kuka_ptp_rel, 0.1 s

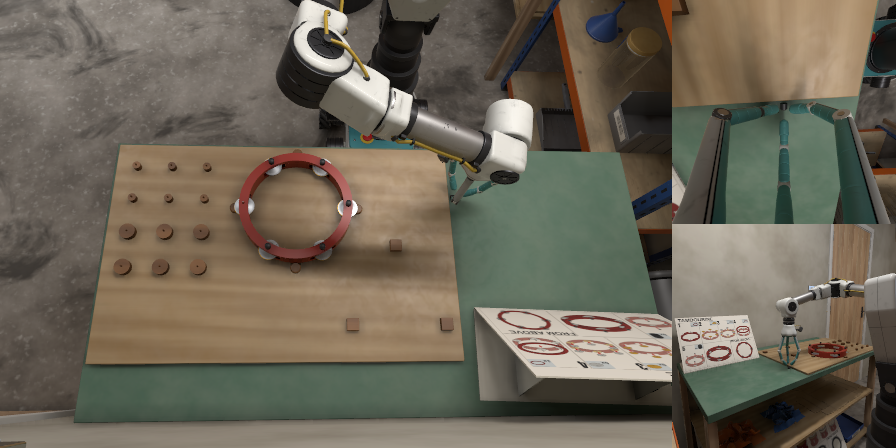R joints 109 10 -110 92 -79 72 112, 471 104 36, 0 0 -100, -84 55 0, 19, tips 0 -16 199, 14 8 199, -14 8 199. Torso joints 258. Base. Camera 900 -238 1020, -33 5 -94, 0 100 6

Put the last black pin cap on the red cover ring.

PTP_REL {A1 -0.46, A2 -0.44, A3 -0.24, A4 -0.75, A5 0.08, A6 0.10, A7 0.16}
GRIP(19.4)
